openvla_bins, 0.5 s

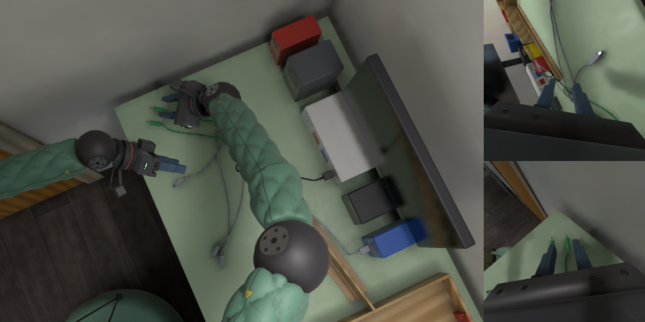R -198 -140 1311, -73 0 68, 15 -97 16, 32. L -161 12 1248, 80 18 57, -50 -32 80, 34. Base. Camera 2133, 2 -16 -99

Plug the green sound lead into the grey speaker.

112 128 154 129 130 140 75 128 128 128 128 128 128 79 128 128 128
